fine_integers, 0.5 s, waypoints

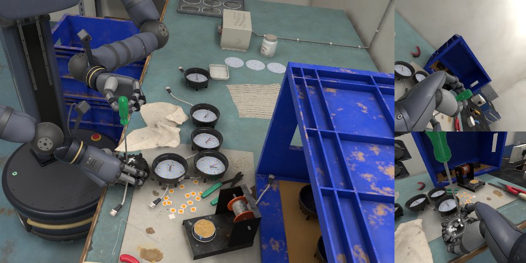R 588 -29 30, -9 70 -71, 99 12 0, 78, tips 17 1 125, 24 92 126, 6 96 125, -10 40 61, -21 39 55. L 586 -33 234, 85 -53 2, -53 -85 -2, 14, tips 15 -30 124, 24 -60 125, 8 -60 125, -10 -43 56, -22 -42 51. Camera 1139 -360 743, -52 53 -67, 65 75 9
58757,-2869,3024,-16354,-18502,-6744,7798,1684,93,12481,2374,9212,12551,609,9569,12542,-971,3966,6109,-2057,3884,5509,58595,-3272,23365,18850,-5544,19349,1440,1546,-3025,12371,2427,-5969,12512,811,-5961,12482,-1044,-4270,5606,-2217,-4231,5075

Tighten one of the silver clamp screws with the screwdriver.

58801,-2851,2839,-16380,-18512,-6776,6313,1487,3403,12190,2260,7675,12554,625,7704,12353,-961,4052,5708,-2097,3992,5167,58712,-3208,22807,18458,-6040,18971,29,1636,-6411,10780,2107,-4353,11899,576,-4455,11688,-1065,-4297,5603,-2182,-4231,5066
